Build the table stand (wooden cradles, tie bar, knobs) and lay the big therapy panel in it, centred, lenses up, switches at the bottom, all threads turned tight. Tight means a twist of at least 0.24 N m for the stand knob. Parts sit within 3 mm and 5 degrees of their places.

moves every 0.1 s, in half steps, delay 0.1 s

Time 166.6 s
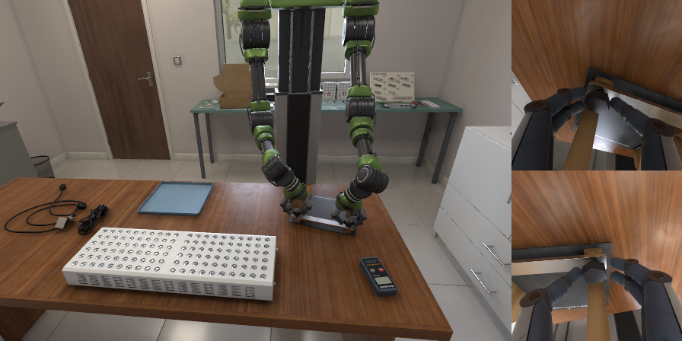C527 R535663482506595530403499524040t500471646i512528646m488528647e502592554 L582663463518594530402516510036t500528645i512475647m488474647e600574524

R509494505502342500500 L505498503500394500500t500501501
R507496505502368500500 L505498503500410500500
R505496505502414500500 L503496504500442500500
hold
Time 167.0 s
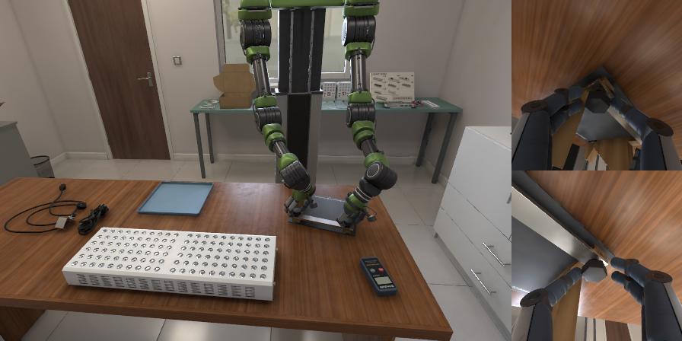C527 R536663482482595525418499443040t500471646i512528647m488528647e510584539 L583663463499594535412516455040t500529646i512472646m488472647e605582535

L498498502
hold
hold
hold
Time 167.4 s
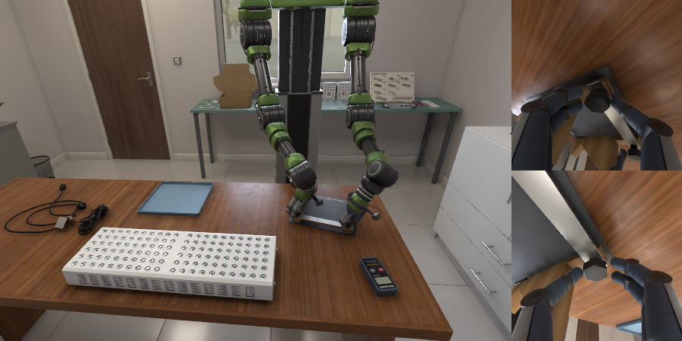C527 R536663482478595522429500429040t500471646i512528647m488528647e512582537 L583663463495594535418516445040t500529646i512472646m488472647e605584537

hold
Rt500505500i500495500m500494500 Lt500495500i500505500m500505500
R499498504500502500500 L501498504498502500500
R498498502500506500500t500505500i500495500m500494500 L501498504498504500500t500495500m500505500
R498498502500516500500t500501500i500495500m500494500 L501498504500512500500t500500499i500505500m500505500
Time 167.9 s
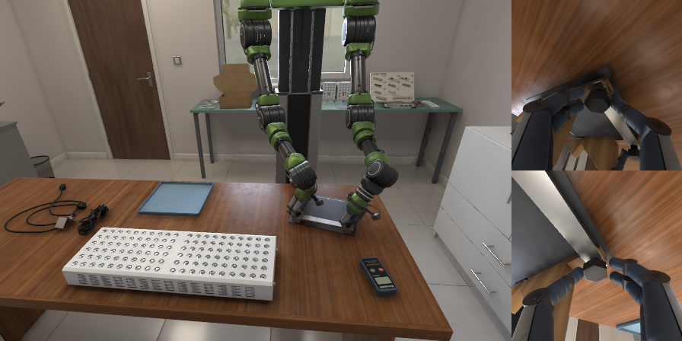C527 R536662482478595522429500430034t500474646i512525647m488525647e512582537 L583663463495594534418516445035t500527646i512475646m488475647e605584537

R498498500500542500500i500495500m500494500 L499498504500530500500m500505500
R496498501500572500500i500495500m500494500 L496498503500554500500i500504500m500505500
R494498501500600500500i500495500m500499500 L496498501500574500500i500505500m500505500
R494500501500618498500t500504499i500499500m500497499 L494498501500588500500t500501500m500500499
